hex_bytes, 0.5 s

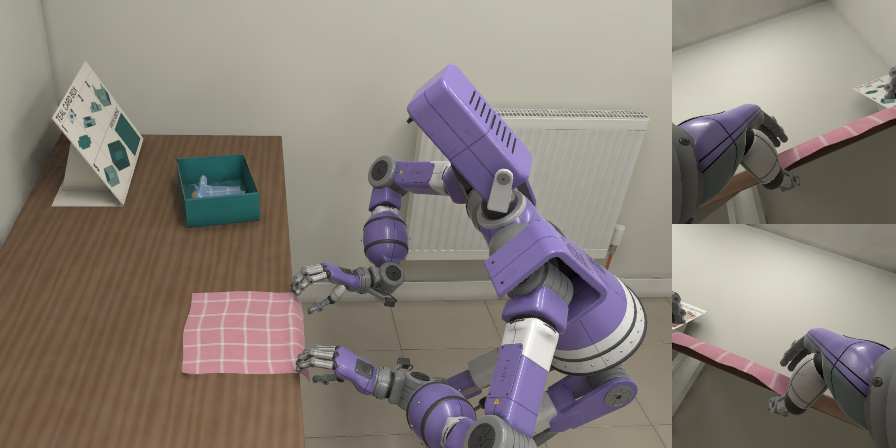R -10 1054 1318, -79 48 -39, -50 -86 -5, 52, tips 15 13 124, 21 80 125, 4 80 125, -13 81 122. L 9 1054 1089, -85 47 23, 50 87 4, 52, tips 15 -13 125, 21 -80 125, 4 -81 126, -12 -80 122. Base. Camera 1051, 3 54 84, 100 -6 0

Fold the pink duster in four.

7A888B9167BC8077F07418008008008008008008008008008008008007A678291684480181C755800800800800800800800800800800800800800800800
